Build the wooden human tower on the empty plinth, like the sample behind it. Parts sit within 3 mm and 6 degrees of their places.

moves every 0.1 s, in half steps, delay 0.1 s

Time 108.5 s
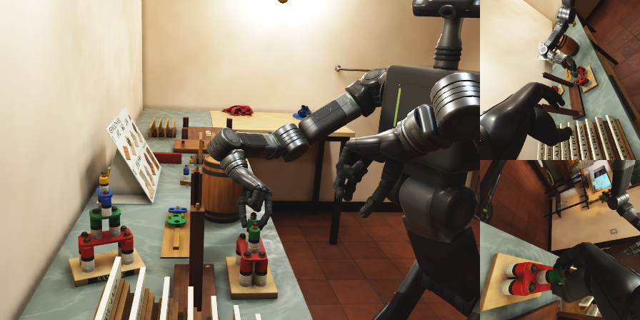C517 R512621504490587451592489462020t514527624i524564626m506560626r490543556l478542551e542590591 L550571423465593497537511408042t515482625i524425625m506424626r490460566l479460559e640557421

Rt500498500i500502500m500502500
Rt500498500i500502500m500503500
Rt500495500i500505500m500507500r500499501l500499501
Rt500493500i500507500m500512500r500499502l500500503
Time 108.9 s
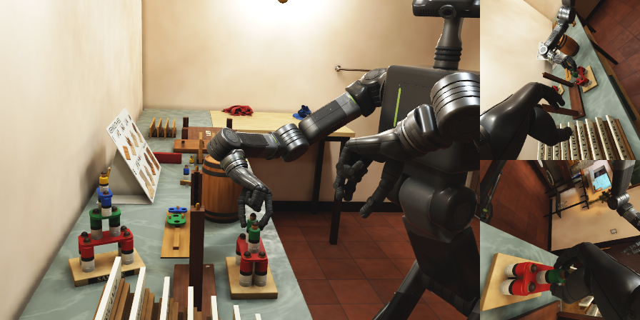C517 R512621504490587451592489462025t514525624i524567626m506563626r490543556l478542551e542590591 L550571423465593497537511408042t515482625i524425625m506424626r490460566l479460559e640557421

Rt501496500r500498506l500499504
Rr500499504l501498506
Rr500497504
Rr500498503l500500502
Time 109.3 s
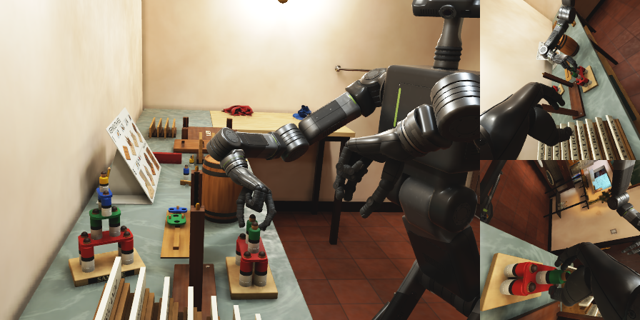C517 R512621504490587451592489462039t515520624i524573626m506574626r490541561l478540557e542590591 L550571423465593497537511408042t515482625i524425625m506424626r490460566l479460559e640557421

Rr500499503l500500502
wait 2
R501482503r500501501l501499501
R502464505r500501501
R503450517500506500500r500501501
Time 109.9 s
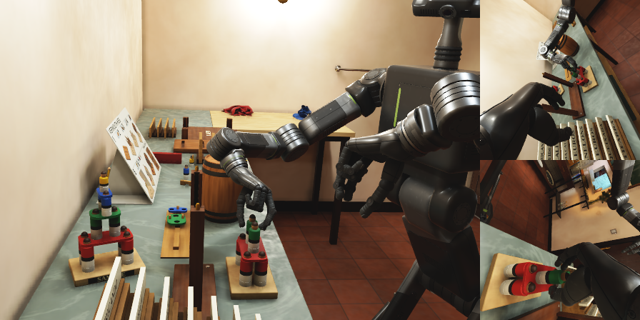C517 R512620504490587451592489462039t515520624i524573626m506574626r490539565l479539559e542589591 L550571423465593497537511408042t515482625i524425625m506424626r490460566l479460559e640557421

R507446532501512498500
R515440556501522498500
R524436574504532497500
R534432581504536495500
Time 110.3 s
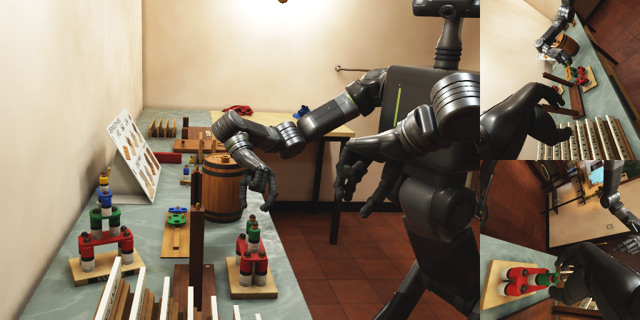C517 R514608511486587453588489453039t515520624i524573626m506574626r490540566l479539560e541590600 L550571422465593497537511408042t515482625i524425625m506424626r490460566l479460559e640557421

R543432577503534495500
R551432569504532493500
R555430565504530493500
R555430565504530491500
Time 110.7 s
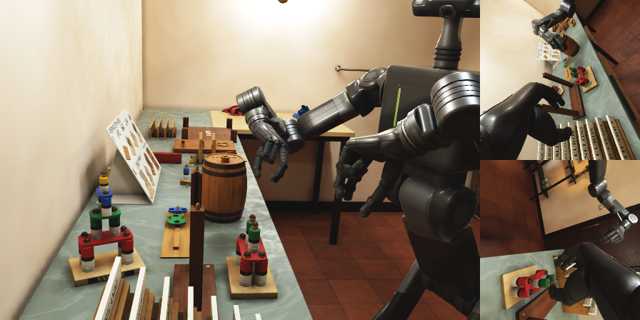C517 R522594527478589460572488432039t515520624i524573626m506574626r490540566l479539560e544591619 L550571423465593497537511408042t515482625i524425625m506424626r490460566l479460559e640557421

R553432564506530492500
R549430564506530492500
R542436560506528492500
R532450549507524495500
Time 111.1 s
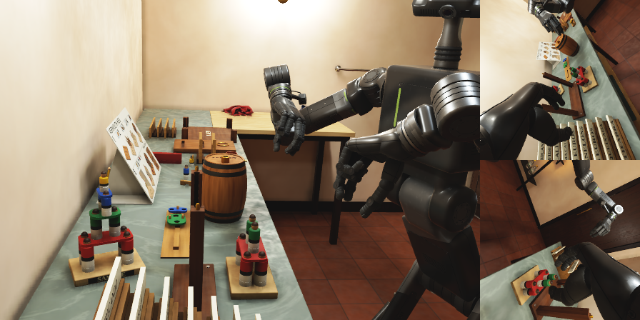C517 R533579541474592469554488417039t515520624i524573626m506574626r490540566l479539560e545586631 L550571423465593497537511408042t515482625i524425625m506424626r490460566l479460559e640557421

R521464535506516496500
R512480517502508496500
hold
R501498503
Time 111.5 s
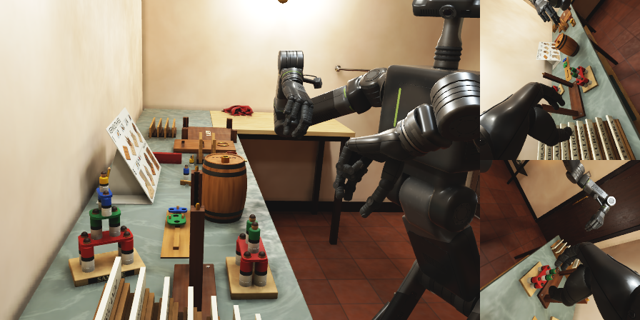C517 R538571549473593476543489410039t515520624i524573626m506574626r490540566l479539560e544580636 L550571423465593497537511408042t515482625i524425625m506424626r490460566l479460559e640557421

hold
hold
B502498495
B505495486
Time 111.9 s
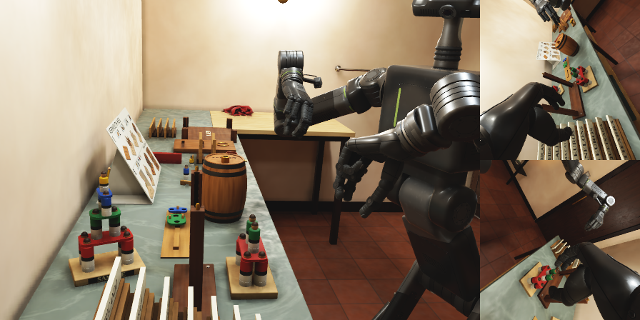C517 R538571549474593476542489410039t515520624i524573626m506574626r490540566l479539560e544580637 L550571423465593497537511408042t515482625i524425625m506424626r490460566l479460559e640557421

B509491475
B512486465
L495498506498500499500 B515482455
B517480448
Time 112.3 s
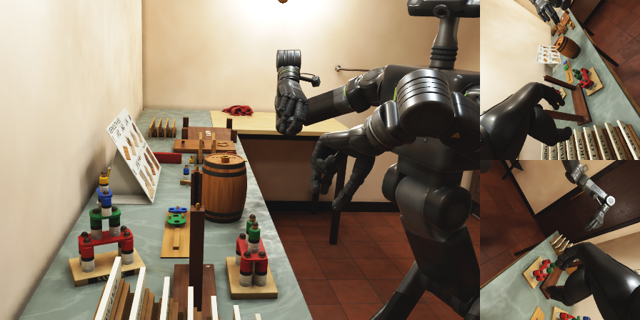C517 R534571557472593478536489407039t515520624i524573626m506574626r490540566l479539560e546580645 L537571431464593500530511405042t515482625i524425625m506424626r490460566l479460559e626557423

B520477440
B521474434
L502498501 B523472429
B524471424
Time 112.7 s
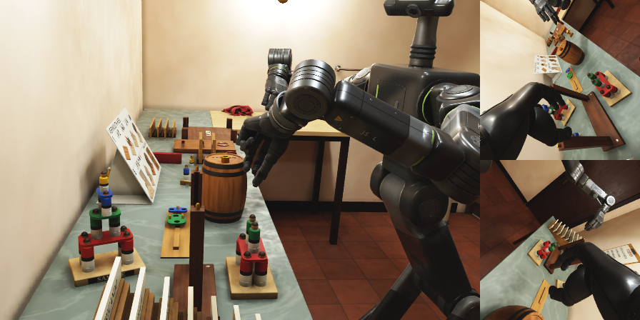C517 R524571582469593483519489402039t515520624i524573626m506574626r490540566l479539560e552580665 L505571456465593505513511401042t515482625i524425625m506424626r490460566l479460559e592557432

B524470423
B525469421
B525469422
B525469422
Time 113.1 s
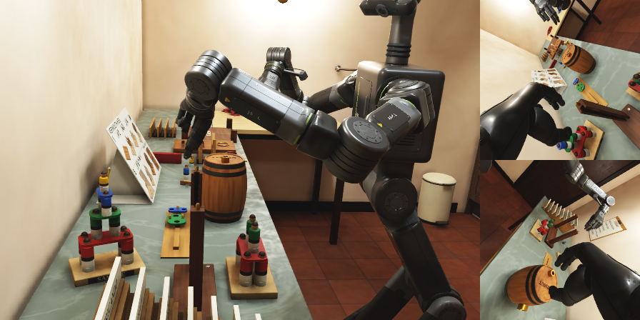C517 R519571615466593491496489401039t515520624i524573626m506574626r490540566l479539560e566580690 L471571498467594513490511401042t515482625i524425625m506424626r490460566l479460559e550557454

B524471426
B523473430
B521475436
B518478443
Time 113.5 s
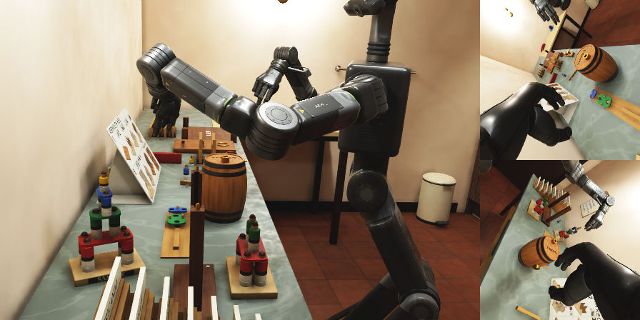C517 R522571648464593499473489404039t515520624i524573626m506574626r490540566l479539560e584580710 L448571545471594520467510406042t515482625i524425625m506424626r490460566l479460559e515557484

B516481450
B513485459
B510488469
B507492479
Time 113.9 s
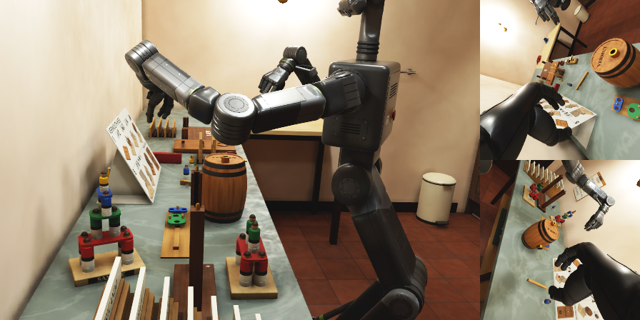C517 R529571670465593504459489410039t515520624i524573626m506574626r490540566l479539560e600580721 L440571580475594525453510412042t515482625i524425625m506424626r490460566l479460559e496557508

B504496489
hold
hold
hold
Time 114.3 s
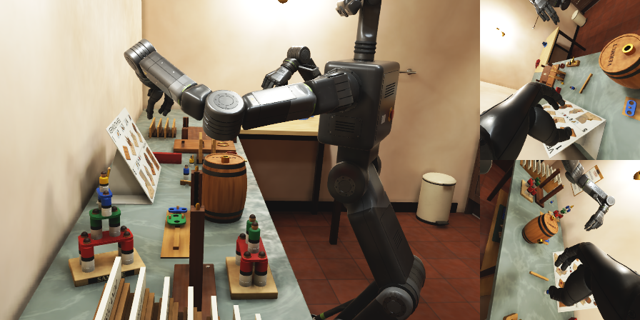C517 R531571676465593506455489411039t515520624i524573626m506574626r490540566l479539560e604580724 L438571589476594526449510414042t515482625i524425625m506424626r490460566l479460559e492557516

hold
hold
hold
hold
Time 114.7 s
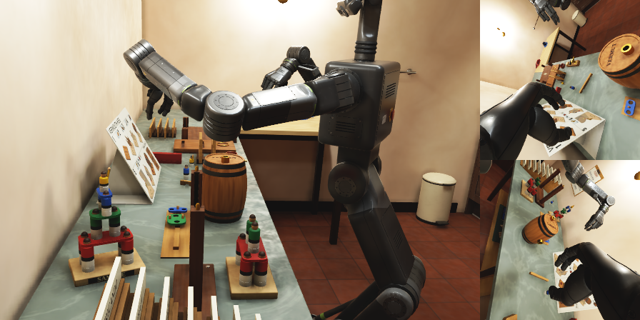C517 R531571675465593506455489411039t515520624i524573626m506574626r490540566l479539560e604580724 L438571588476593526450511414042t515482625i524425625m506424626r490460566l479460559e492557516

hold
hold
L507520495496508498500t500505500i500495500m500495500
L513546491495516497500t500510500i500489500m500489500
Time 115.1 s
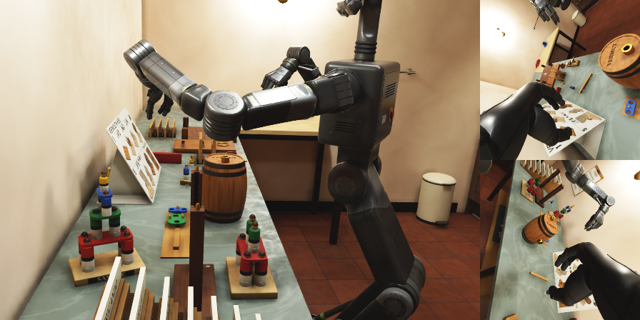C517 R531571675465593506455489411039t515520624i524573626m506574626r490540566l479539560e604580724 L438571588476593526450511414042t515482625i524425625m506424626r490460566l479460559e492557516

L518566486491524496500t500514500i500486500m500486500
L520580483487528494500
L520586481486532493500
L520586481487532496500
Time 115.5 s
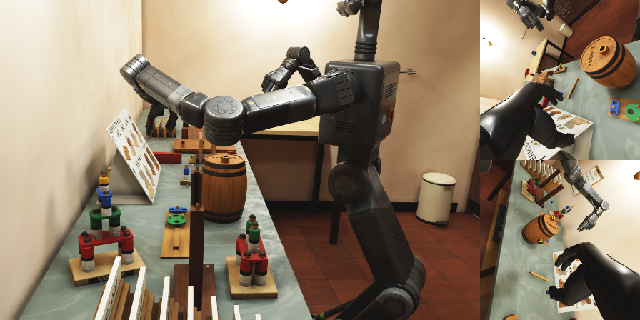C517 R531571675465593506455489411039t515520624i524573626m506574626r490540566l479539560e604580724 L441585585483596523436507423070t515495625i524411625m506411626r490460566l479460559e492561517

L520584481486532497500
L523584480486534497500
L524584483487534496500e497518519
L526586484487534496500e499520520
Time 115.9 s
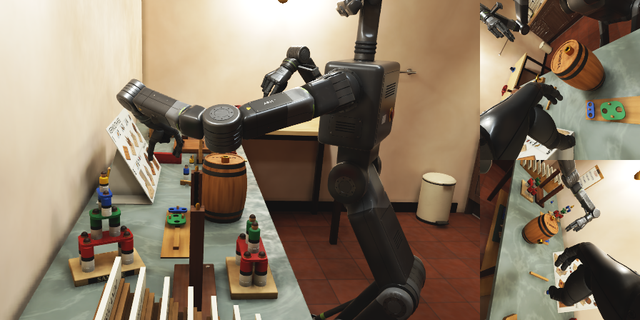C517 R531571675465593506455489411039t515520624i524573626m506574626r490540566l479539560e604580724 L446604581491598517419502441073t515497625i524410625m506409626r490460566l479460559e491566521

L528584483487532496500e498522521
L530584484487532496500
L529582485486532497500
L529576485486530497500
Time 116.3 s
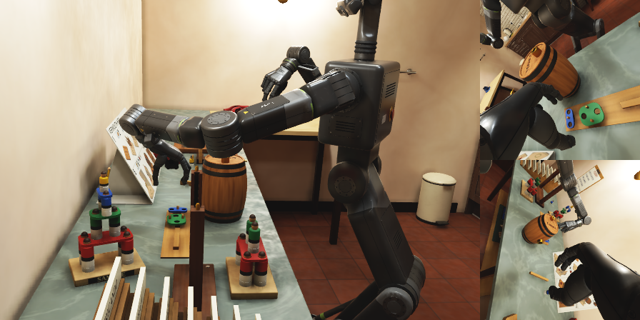C517 R531571675465593506455489411039t515520624i524573626m506574626r490540566l479539560e604580724 L451623577497600509407501462073t515497625i524410625m506409626r490460566l479460559e491571525

L525558490490522497500
L517542493492516498500
L509520495
hold
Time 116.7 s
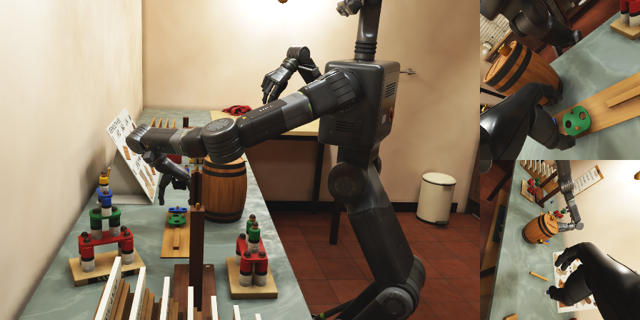C517 R531571675465593506455489411039t515520624i524573626m506574626r490540566l479539560e604580724 L456637574500600501402500480073t515497625i524410625m506409626r490460566l479460559e492576530

hold
hold
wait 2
L501498503
hold
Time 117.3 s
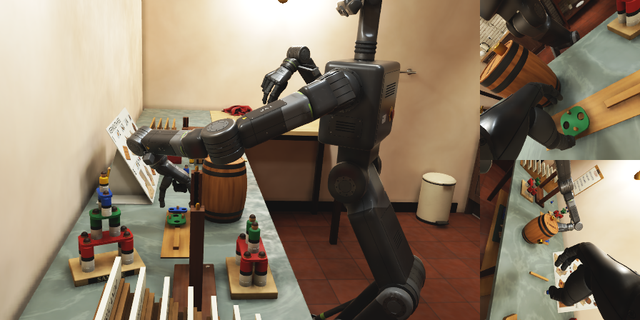C517 R531571675465593506455489411039t515520624i524573626m506574626r490540566l479539560e604580724 L457638574500600500402500480073t515497625i524410625m506409626r490460566l479460559e492576530

hold
hold
L503516499
L504534497
L504542497
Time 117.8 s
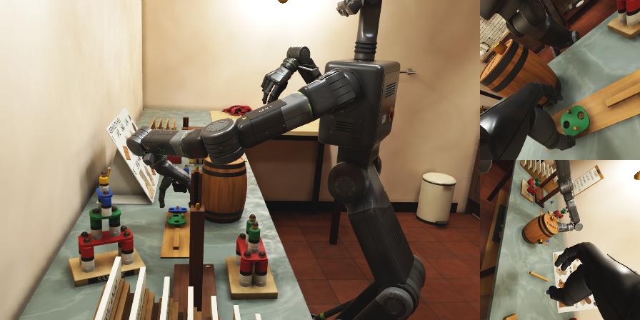C517 R531571675465593506455489411039t515520624i524573626m506574626r490540566l479539560e604580724 L456640574500600500402500480073t515497625i524410625m506409626r490460566l479460559e492576530

L503536499
L503532499
L503528499
L503516499
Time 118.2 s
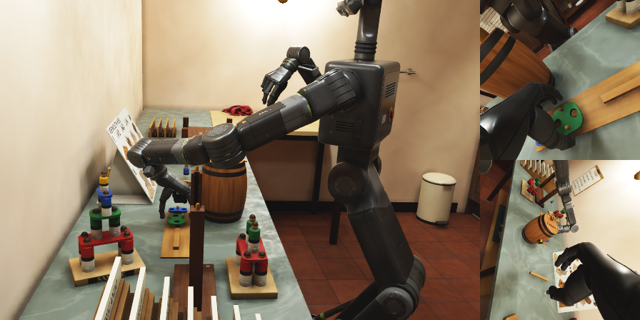C517 R531571675465593506455489411039t515520624i524573626m506574626r490540566l479539560e604580724 L457648574500600500402500480073t515497625i524410625m506409626r490460566l479460559e493580533

hold
hold
hold
Lt500496500i500505500m500505500
hold
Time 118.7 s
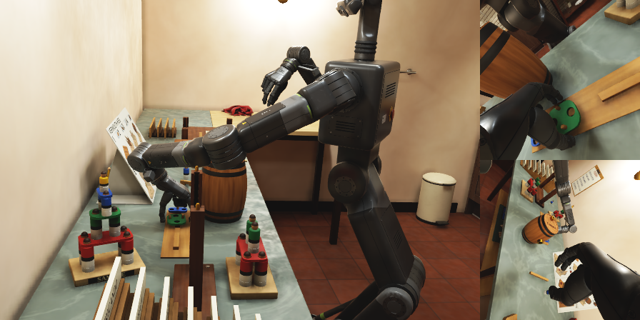C517 R531571675465593506455489411039t515520624i524573626m506574626r490540566l479539560e604580724 L457651574500600500402500480072t515497625i524410625m506410626r490460566l479460559e493581534

Lt500496500i500505500m500505500
Lt500496500i500505500m500505500
Li500505500m500505500
Lt500497500i500505500m500505500
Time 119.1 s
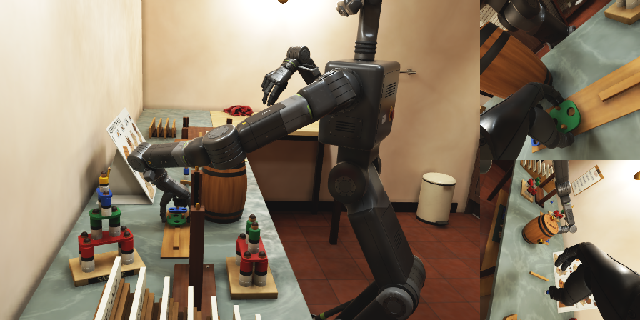C517 R531571675465593506455489411039t515520624i524573626m506574626r490540566l479539560e604580724 L457651574500600500402500480060t515492625i524417625m506417626r490460566l479460559e493581534

Lt500497500i500505500m500506500
Lt500501500i500505500m500506500
Lt500498500i499501500m500501499
Lt500491500i499501500m500501499r500500499l500500499
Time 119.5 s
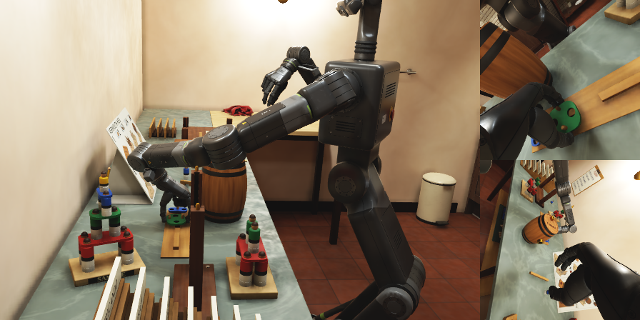C517 R531571675465593506455489411039t515520624i524573626m506574626r490540566l479539560e604580724 L457651574500600500402500480056t515493625i524422626m506422626r490460566l479460559e493581534

Lt501485499i499503500m500503499r500500497l500500497
Lt501485499i500505499m500505499
Li500508499m500508499r500500497l501500498
Lm500508498r500500497l501499498
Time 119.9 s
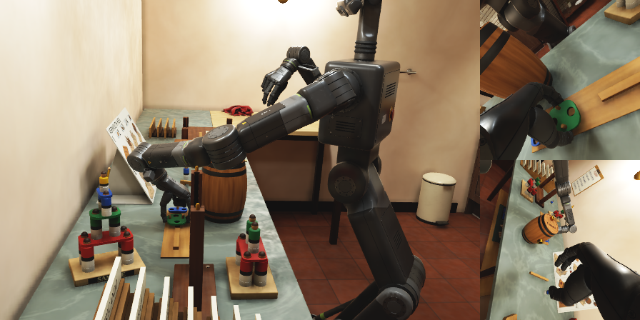C517 R531571675465593506455489411039t515520624i524573626m506574626r490540566l479539560e604580724 L457651574500600500402500480054t515489625i524421625m506421625r490460563l479460557e493581534

Ll501499498
Lr500500497l500500498
Lt501486499l500500498
L502488501r500499497l500500498
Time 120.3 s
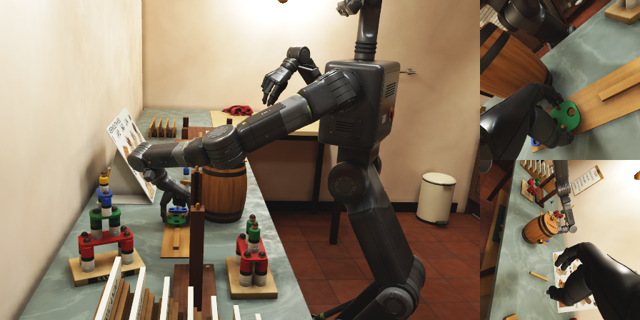C517 R531571675465593506455489411039t515520624i524573626m506574626r490540566l479539560e604580724 L457651574500600500402500480053t515490625i524422625m506422625r490460560l479460554e493581534

L502472501
L500452500l500499498
L497436496500498500500r499499498e494472477
L489424495502488501500e493466474
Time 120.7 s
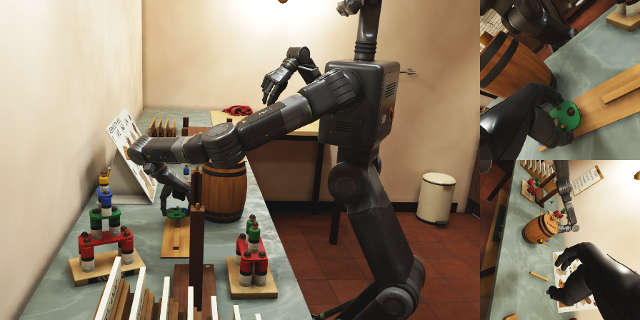C517 R531571675465593506455489411039t515520624i524573626m506574626r490540566l479539560e604580724 L456644574500600500402500480053t515490625i524422625m506422625r490459557l479459552e492579532

L475414492503476504500e493464474
L468408489503468504500
L469410485501466503500
L477410478499464502500
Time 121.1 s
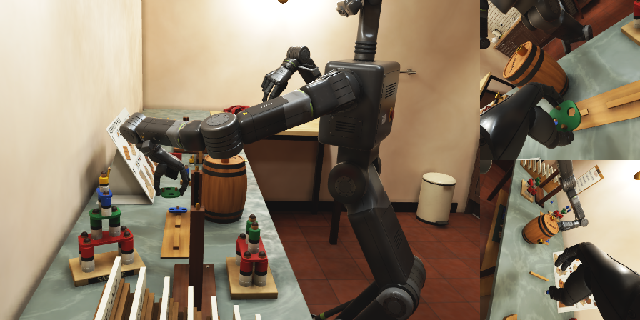C517 R531571675465593506455489411039t515520624i524573626m506574626r490540566l479539560e604581724 L451625572497600501407498462053t515490625i524422625m506422625r490458556l478459551e491571526

L490406471498464499500
L499414462499464497500
L501442452500466496500
L499468453500470496500
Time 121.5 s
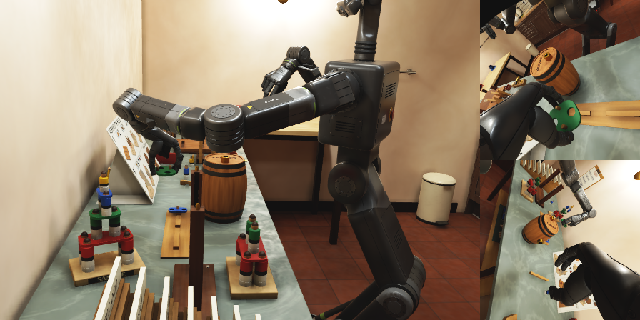C517 R531571675465593506455489411039t515520624i524573626m506574626r490540566l479539560e604580724 L448607565498600500421498439053t515490625i524422625m506422625r490458556l478459551e493564518

L495486464501476498500
L497496479500486500500
L500498491
hold
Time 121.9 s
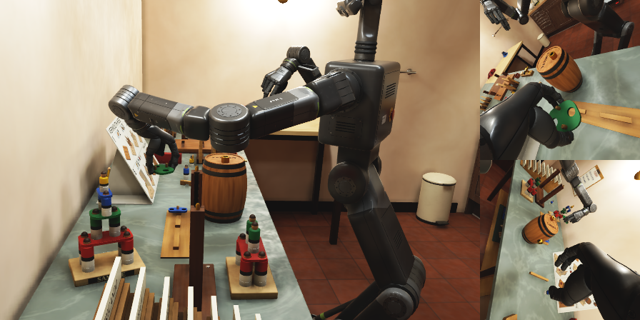C517 R531571675465593506455489411039t515520624i524573626m506574626r490540566l479539560e604581724 L447605558500600500430500428053t515490625i524422625m506422625r490458556l478459551e496562511

L502498501500500500500
L504498502
B500497503
B501490512
